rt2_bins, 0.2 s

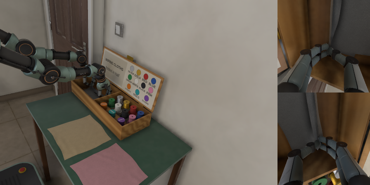R 705 -104 55, 36 4 -93, 93 -1 36, 0, tips 0 -19 143, 12 -4 144, -12 -5 144. L 706 99 55, 35 -5 -93, -94 1 -35, 0, tips 0 17 144, 12 4 144, -12 4 145. Base. Camera 83 -994 736, 63 60 -50, 74 -66 13

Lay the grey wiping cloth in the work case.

0 131 127 123 127 122 126 255 128 128 128 128 128 128 128 128 128 131 128 123 129 122 128 255 128 128 128 128 128 128 128 128 128 128 128 128
